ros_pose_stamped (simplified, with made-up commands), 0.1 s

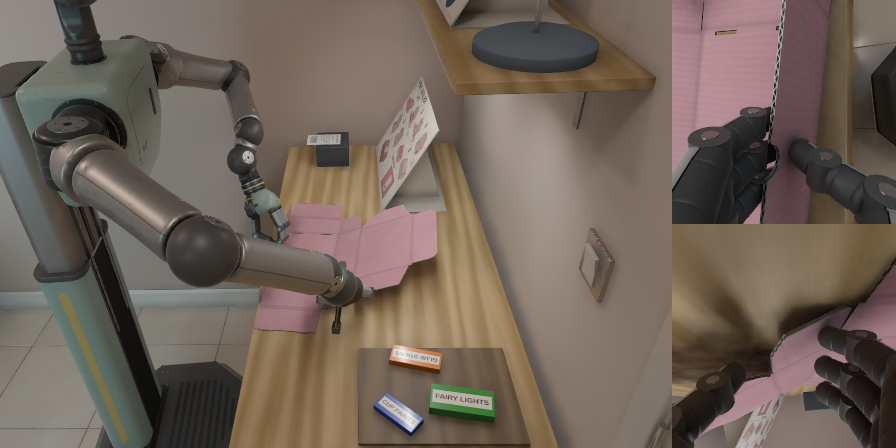R 530 -136 41, 11 70 -70, -98 17 2, 49, tips 0 -37 145, 23 32 146, 0 30 147, -23 30 146. L 371 63 52, 32 -43 -84, -89 15 -42, 0, tips 0 12 139, 23 -5 148, 0 -2 146, -23 2 145. Base. Camera 470 -1100 903, 4 82 -57, 100 -7 -4
right_pose: {position: {x: 0.5304, y: -0.1357, z: 0.0413}, orientation: {x: -0.591, y: 0.710, z: 0.254, w: 0.288}}
right_gripper: {position: 0.0487}
right_thumb: {thumb_x: 0.0000, thumb_y: -0.0365, thumb_z: 0.1447}
right_index: {index_x: 0.0230, index_y: 0.0325, index_z: 0.1464}
right_middle: {middle_x: 0.0000, middle_y: 0.0299, middle_z: 0.1468}
right_ring: {ring_x: -0.0230, ring_y: 0.0304, ring_z: 0.1465}
left_pose: {position: {x: 0.3715, y: 0.0632, z: 0.0519}, orientation: {x: 0.587, y: -0.759, z: 0.281, w: 0.006}}
left_gripper: {position: 0.0000}
left_thumb: {thumb_x: 0.0000, thumb_y: 0.0119, thumb_z: 0.1393}
left_index: {index_x: 0.0230, index_y: -0.0048, index_z: 0.1485}
left_middle: {middle_x: 0.0000, middle_y: -0.0017, middle_z: 0.1460}
left_ring: {ring_x: -0.0230, ring_y: 0.0021, ring_z: 0.1446}
base: {forward: 0.0000, left: 0.0000, turn_left: 0.000}

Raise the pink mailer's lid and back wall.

right_pose: {position: {x: 0.5363, y: -0.1417, z: 0.0409}, orientation: {x: -0.480, y: 0.759, z: 0.297, w: 0.326}}
right_gripper: {position: 0.0370}
right_thumb: {thumb_x: 0.0000, thumb_y: -0.0279, thumb_z: 0.1447}
right_index: {index_x: 0.0230, index_y: 0.0275, index_z: 0.1467}
right_middle: {middle_x: 0.0000, middle_y: 0.0255, middle_z: 0.1468}
right_ring: {ring_x: -0.0230, ring_y: 0.0259, ring_z: 0.1465}
left_pose: {position: {x: 0.3690, y: 0.0642, z: 0.0443}, orientation: {x: 0.584, y: -0.761, z: 0.280, w: 0.002}}
left_thumb: {thumb_x: 0.0000, thumb_y: -0.0059, thumb_z: 0.1311}
left_index: {index_x: 0.0230, index_y: 0.0151, index_z: 0.1385}
left_middle: {middle_x: 0.0000, middle_y: 0.0127, middle_z: 0.1384}
left_ring: {ring_x: -0.0230, ring_y: 0.0125, ring_z: 0.1389}
base: {forward: 0.0000, left: 0.0001, turn_left: 0.000}
